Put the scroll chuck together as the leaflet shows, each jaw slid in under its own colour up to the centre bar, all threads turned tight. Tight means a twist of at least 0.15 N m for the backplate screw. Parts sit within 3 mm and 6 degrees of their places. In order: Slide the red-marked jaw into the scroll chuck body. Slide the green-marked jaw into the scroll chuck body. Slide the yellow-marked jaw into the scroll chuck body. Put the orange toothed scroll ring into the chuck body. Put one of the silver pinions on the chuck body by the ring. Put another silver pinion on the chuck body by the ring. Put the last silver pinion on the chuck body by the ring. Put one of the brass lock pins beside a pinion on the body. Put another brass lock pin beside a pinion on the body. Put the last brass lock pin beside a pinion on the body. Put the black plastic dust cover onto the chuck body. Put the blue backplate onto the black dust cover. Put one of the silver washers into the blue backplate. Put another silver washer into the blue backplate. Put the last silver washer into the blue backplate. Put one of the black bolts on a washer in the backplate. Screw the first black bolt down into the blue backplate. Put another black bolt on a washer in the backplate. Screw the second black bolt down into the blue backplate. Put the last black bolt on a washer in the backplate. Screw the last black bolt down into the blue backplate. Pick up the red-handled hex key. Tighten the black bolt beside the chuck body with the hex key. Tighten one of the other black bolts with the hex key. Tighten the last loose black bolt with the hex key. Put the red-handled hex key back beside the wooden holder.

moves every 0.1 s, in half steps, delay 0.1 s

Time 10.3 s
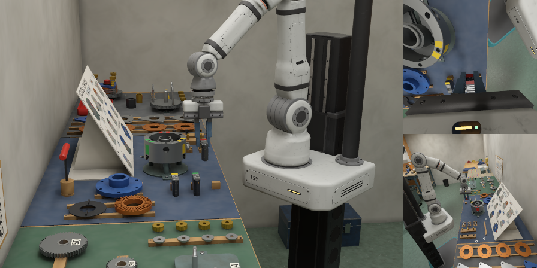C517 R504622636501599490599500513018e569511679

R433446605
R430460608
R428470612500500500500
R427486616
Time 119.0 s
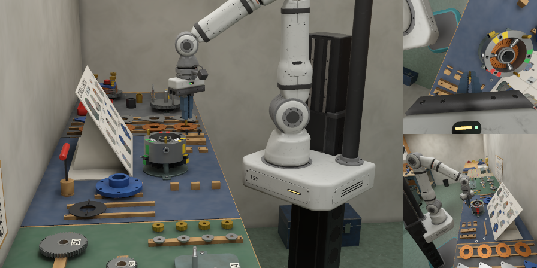C517 R491615674500600500427500432006e571511681

R486510450498490500500
R492508469498494500500
R498504486
hold
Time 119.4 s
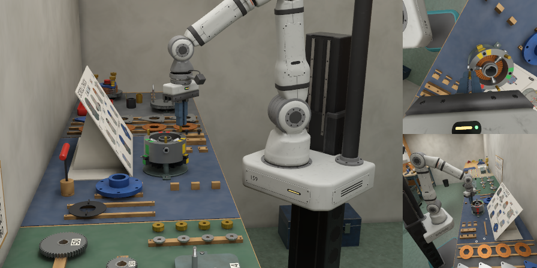C517 R488617663500600500433500425006e566511680

hold
R500500500
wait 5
R500502500
R500504500
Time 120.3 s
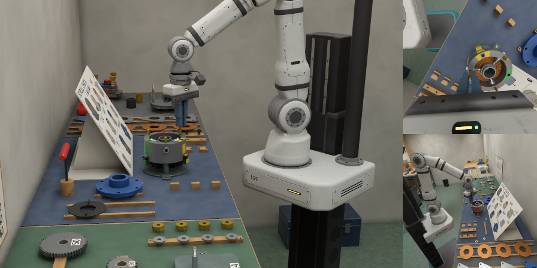C517 R488617662500600499434499425006e566511680

R500508498
R500508498
R500510500
R500510500
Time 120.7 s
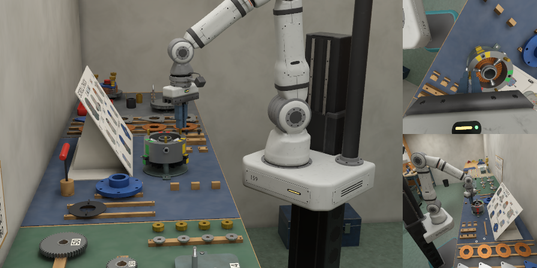C517 R488618662500600499434499425006e565511680

R500510500
R500510500
R500510500
R500510500
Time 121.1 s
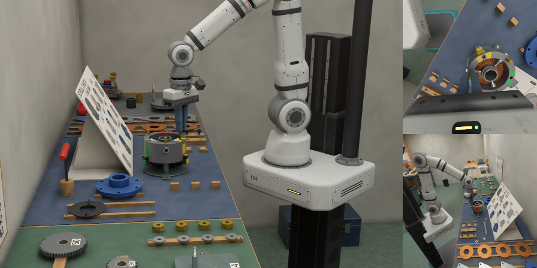C517 R488621662500600499434499425006e564511679

R500506500
hold
hold
R500502500502500500512
hold
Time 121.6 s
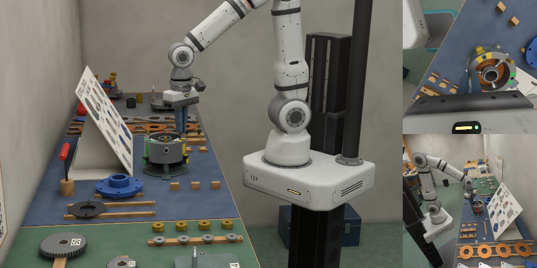C517 R488622662500600499434499425006e563511679

R500502500500500500500
hold
hold
hold
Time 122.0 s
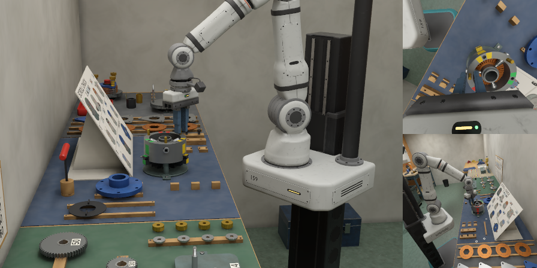C517 R488622662500600500434499425018e563511679

R500494500
R500482500
R497470494500502500500
R488466480500504500500
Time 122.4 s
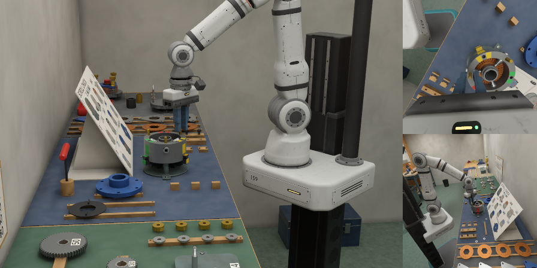C517 R488619661500600500433499426018e564511679

R477466459498510498500
R462466435498516498500
R450468413496522498500
R442472396496524498500
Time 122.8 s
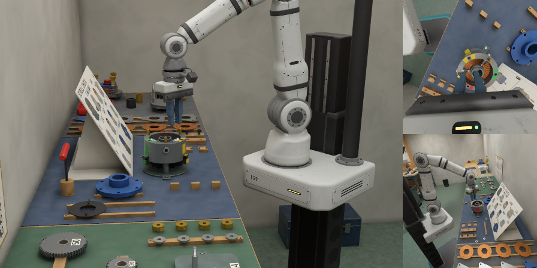C517 R482613652500600499427500431018e562512678

R437484387497526496500
R436496385497526496500
R436512385494528497500
R437526387494528499500
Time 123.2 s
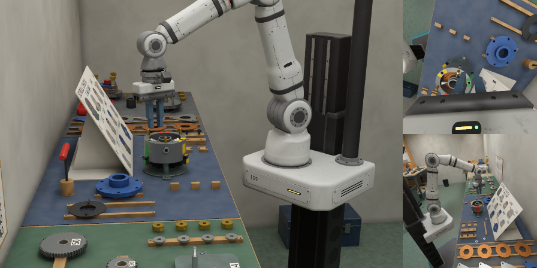C517 R468610627503600496415500447018e543516667

R439538388494526499500
R439548390494526499500
R439552392494526499500
R439552394494528499500
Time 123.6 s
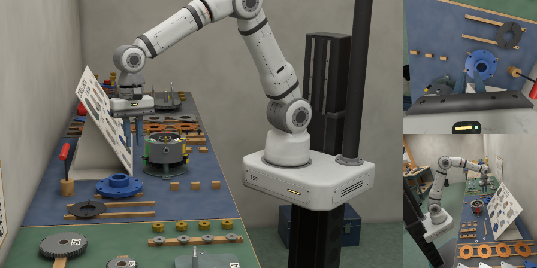C517 R457617607503600493408500462018e531523657

R439552394494526499500
R440550396494526499500
R444548402494522499500
R448542413494518501500
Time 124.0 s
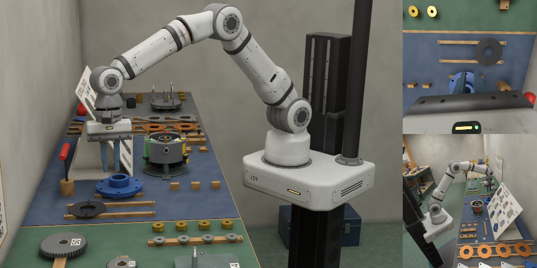C517 R445627586503599489402500479018e517537644

R455536424496514501500
R461528437498510502500
R472522452498506500500
R482514470498504500500
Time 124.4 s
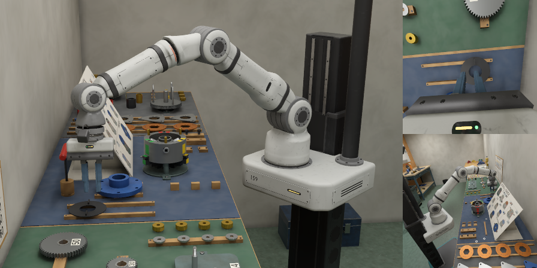C517 R436634571501599487401500488018e508552633

R490506483
hold
hold
hold
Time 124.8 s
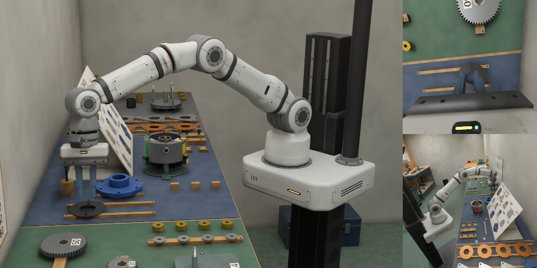C517 R434636568501599486401500489018e505557630

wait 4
R498510498500500502497
R497522496500498502500
R499536494
R497540492500498500500
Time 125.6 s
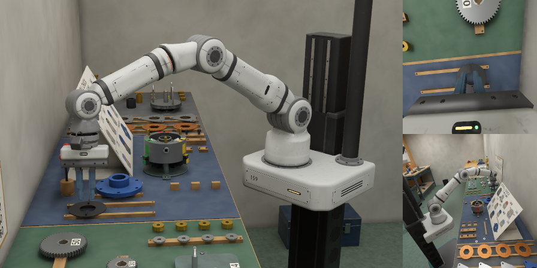C517 R434638568501599486401499489015e505558630

R499536494500498500500
R500526496
R500512500
hold
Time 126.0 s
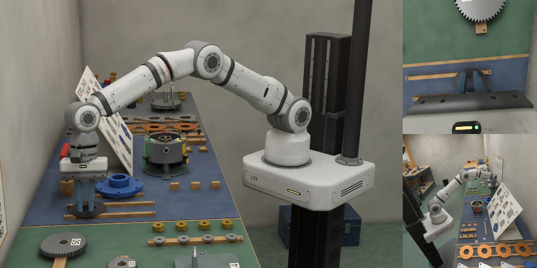C517 R434645566501599486401499488015e504561628

hold
R500500500500500500485
hold
hold
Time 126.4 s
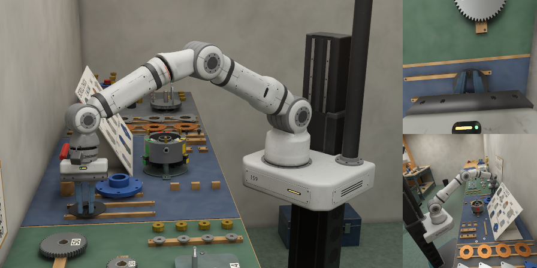C517 R434645566501599486401499488015e504561628

hold
hold
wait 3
R502486502
R501470504
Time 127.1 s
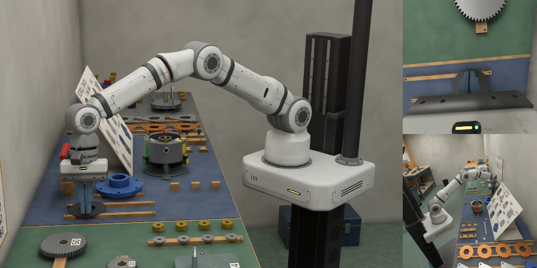C517 R434645566501599486401499488003e504561628

R499444508
R499426512
R504414521
R514416534
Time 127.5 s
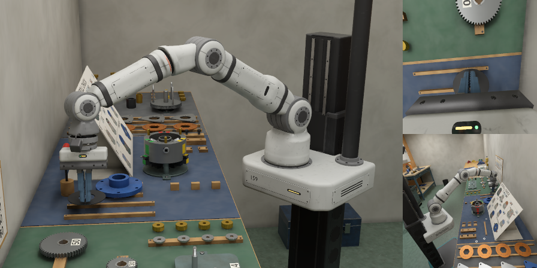C517 R433636568501599486401499488003e505557630

R529426558
R544440582
R554448601
R559452608
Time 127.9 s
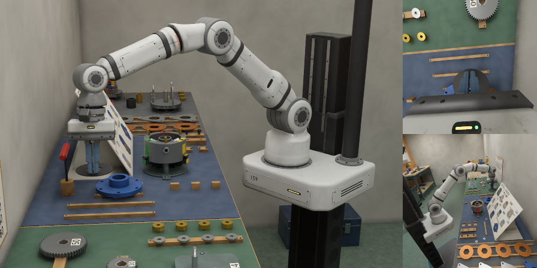C517 R439621578500599486401499488003e512543639

R561456610
R563460613
R564466615
R564474615
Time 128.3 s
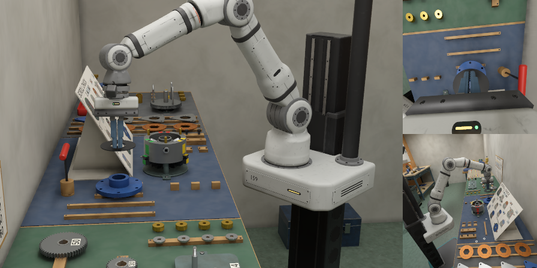C517 R451612600500599486401499488003e527527654

R564484617
R562496617502500498500
R561508610
R554516599
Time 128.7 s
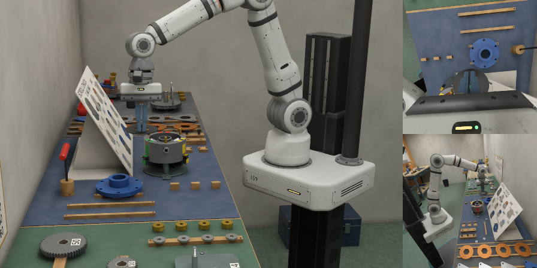C517 R464609623501599486401499488003e542517667

R548522587
R539526573
R530532552
R518534532
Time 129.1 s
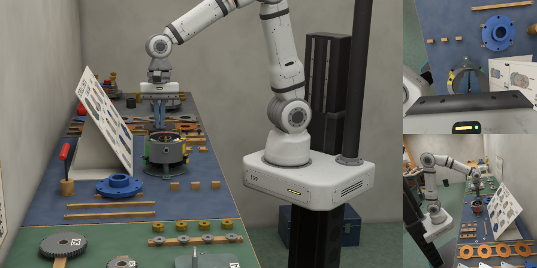C517 R475614643501599486401499488003e553513675

R508532515
R501526506
R500514502
R500504500
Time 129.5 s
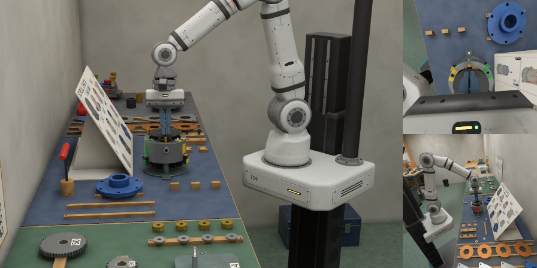C517 R477619646501599487401499488003e552513675

hold
hold
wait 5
R500502500
R500506500
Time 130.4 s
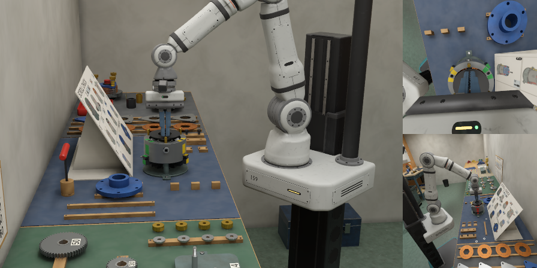C517 R477620646501599487401499488003e552513675

R500510500
R502510500
R502512500
R500512500
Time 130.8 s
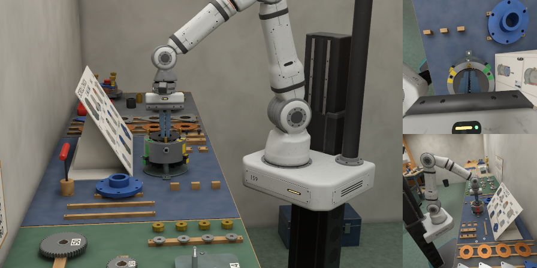C517 R477622646501599487401499488003e551513675

R500512500
R500510500
R500508502
hold
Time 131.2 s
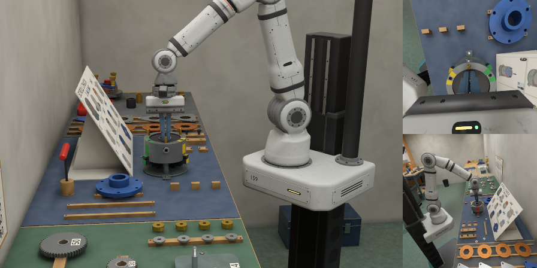C517 R477624646501599487401499488003e550514675

R500500500
hold
hold
R500500500498500500510
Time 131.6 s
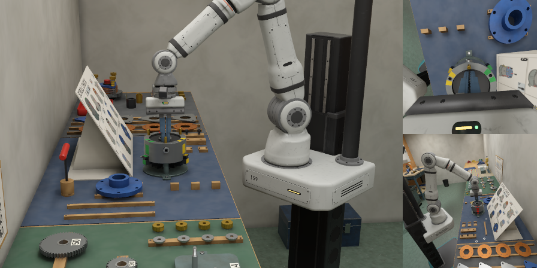C517 R477625646501599487401499488003e549514675

R500500500498500500507
R500500500500500500500
hold
R500498500
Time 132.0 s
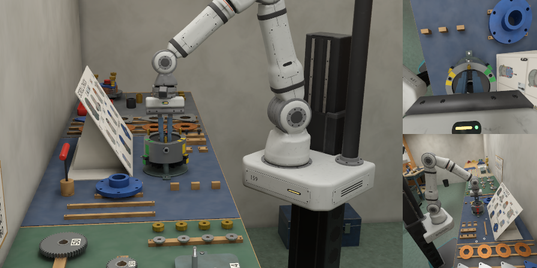C517 R477625646501599486401499488010e549514675

R500488502
R500474500
R498460498
R493454493500500500540
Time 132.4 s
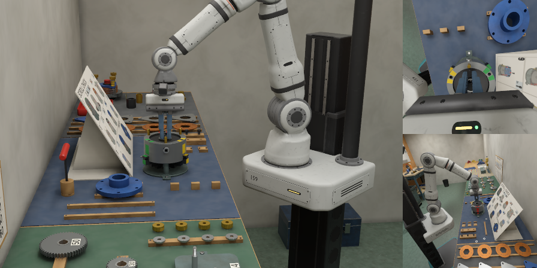C517 R477621646501599486401499488010e551514675

R479460475502500500540
R463474453506502501540
R446494429508502501540
R432512413508502501540
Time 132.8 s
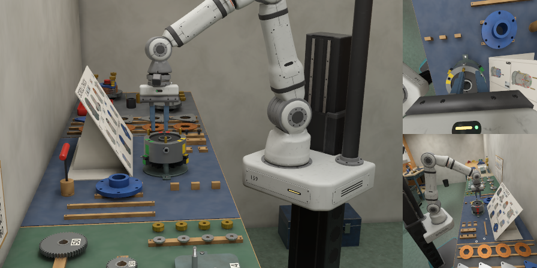C517 R472614639501599489401499488030e550514674

R429534409510502501540
R430552411510502501536
R437560420508502501500
R444560429508504501500
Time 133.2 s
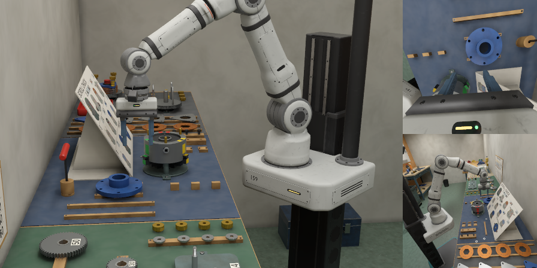C517 R456623620500600496401500490071e530523659

R457554444
R467544456504502500500
R477528473
R486518482
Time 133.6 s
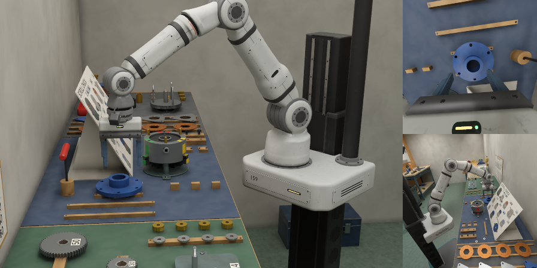C517 R449632610500600500400500491080e520531651

R495508491
hold
hold
hold
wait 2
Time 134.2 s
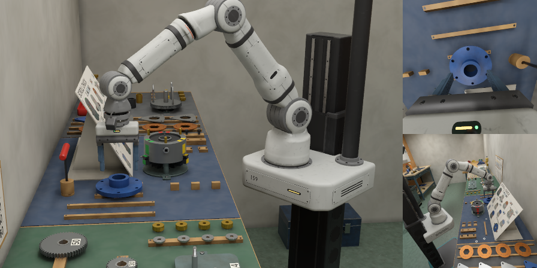C517 R448633609500600500400500491080e519532650

hold
R498512500500500500490
R498524500
R498538500
R498542500500500502500
R498536500
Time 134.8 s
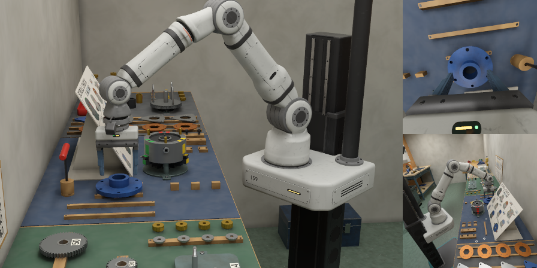C517 R448637609500600500400500491080e517534649

R500526500
R502514500
hold
hold
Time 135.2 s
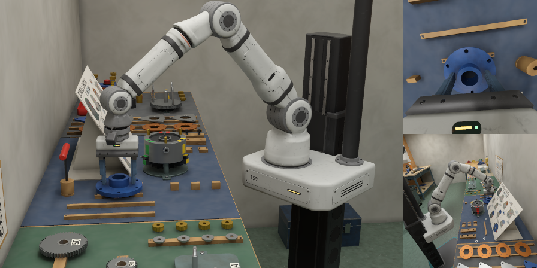C517 R447643609499600500400499491070e516536648

R500498500500500500460
R500498500500500500460
R500500500500500500460
R500500500500500500490
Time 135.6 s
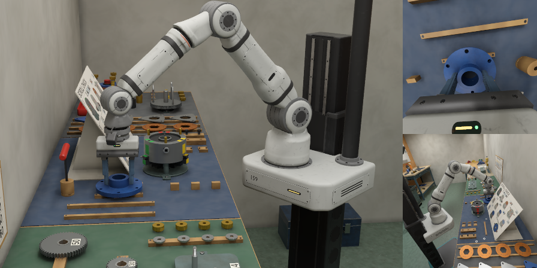C517 R447643609499600500400499491056e516536648

R500500500500500500490
R500500500500500500490
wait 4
R500498500
R500494500
R500492500
R500486500
R500476502
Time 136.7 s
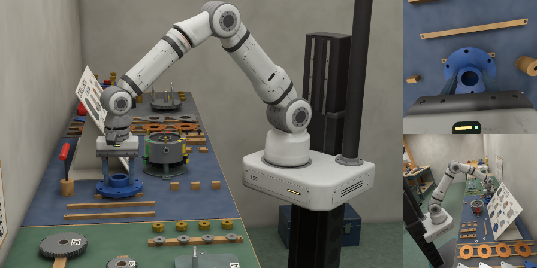C517 R448643609499600500400499491056e516536648

R502464502
R507452511
R516436520
R526424533
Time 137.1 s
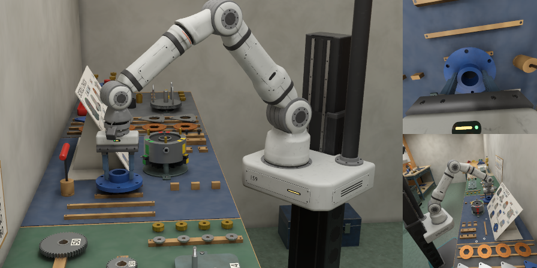C517 R448639610500600500400500491056e518534650

R537420545
R547418556
R552416565
R556420571
